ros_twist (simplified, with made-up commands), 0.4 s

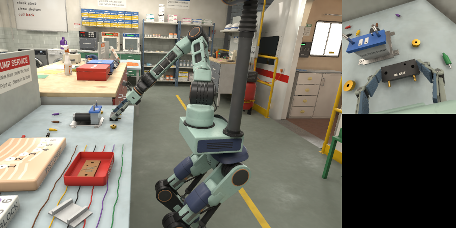R 428 -323 24, 69 -5 -72, -6 -100 1, 107. Base. Camera 397 1007 455, -21 -93 -31, -98 21 5

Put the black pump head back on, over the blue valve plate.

twist: {linear: {x: 0.005, y: 0.002, z: 0.050}, angular: {x: 0.00, y: 0.00, z: 0.00}}
gripper: {position: 0.099}
cmd_vel: {linear: {x: 0.000, y: 0.000}, angular: {z: 0.000}}
